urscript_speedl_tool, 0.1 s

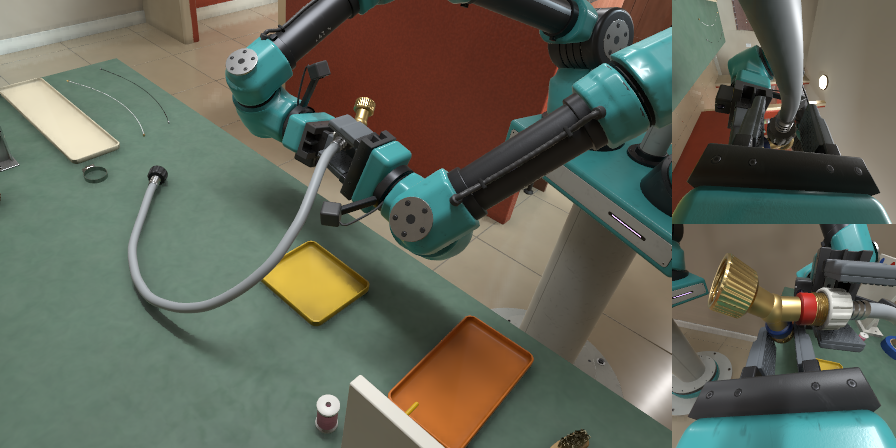R 56 446 700, 79 7 -61, -56 -33 -76, 25. L 28 397 662, -69 -21 69, 23 -97 -7, 45. Camera 617, 4 64 77, 100 -6 0

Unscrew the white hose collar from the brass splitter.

speedl(in_tool([0.000, 0.000, 0.000, 0.00, 0.00, 0.00]), a=5) # right
rq_move(254) # right
speedl(in_tool([0.002, 0.002, -0.003, -1.12, 0.03, 0.34]), a=5) # left
rq_move(134) # left
